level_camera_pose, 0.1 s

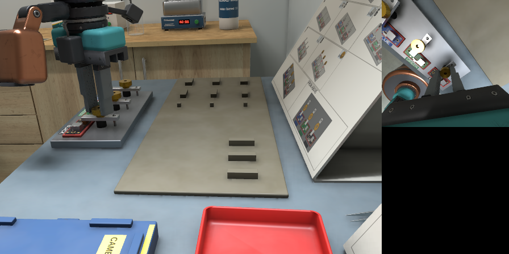R -156 180 540, 0 100 0, 83 0 -56, 24. Camera 230, -2 38 92, 100 5 0
R461545385500600500583500444024

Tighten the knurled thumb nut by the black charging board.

R461545385500600500581500441000
